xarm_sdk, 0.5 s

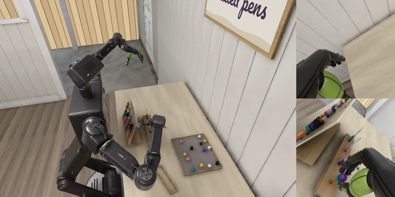R 356 -83 118, 0 0 -100, 2 100 0, 16, tips 14 31 125, 24 61 126, 6 63 125, -10 43 56, -22 42 51. L 339 432 347, 0 0 -100, -99 -10 0, 96, tips 15 12 123, 21 -106 124, 4 -106 125, -13 -107 122, -28 -104 102. Base. Camera 205 -893 1035, 13 78 -62, 98 -20 -5
right.set_servo_cartesian([355.8, -82.8, 118.4, -179.9, -0.2, 179.0])
right.set_gripper_position(144)
right.move_thumb(14.4, 30.7, 124.7)
right.move_index(24.3, 61.2, 125.8)
right.move_middle(6.0, 62.7, 125.1)
right.move_ring(-9.9, 43.2, 56.3)
right.move_little(-21.5, 42.1, 50.8)
left.set_servo_cartesian([338.7, 432.1, 347.3, -179.9, 0.0, -84.2])
left.set_gripper_position(850)
left.move_thumb(15.0, 12.0, 123.1)
left.move_index(21.1, -105.7, 124.2)
left.move_middle(4.0, -106.2, 125.3)
left.move_ring(-12.5, -106.9, 121.5)
left.move_little(-28.1, -104.4, 102.2)
base.move(0.0, 0.0, 0.0)

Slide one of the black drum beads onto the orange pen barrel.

right.set_servo_cartesian([355.9, -82.5, 136.2, -179.9, -0.2, 179.0])
right.set_gripper_position(262)
right.move_thumb(15.4, 24.9, 124.2)
right.move_index(23.7, 69.3, 125.1)
right.move_middle(6.0, 69.2, 125.0)
right.move_ring(-9.8, 39.4, 64.2)
right.move_little(-21.9, 40.1, 58.0)
left.set_servo_cartesian([338.7, 432.0, 347.3, -179.9, 0.0, -84.2])
left.move_thumb(15.0, 11.9, 123.1)
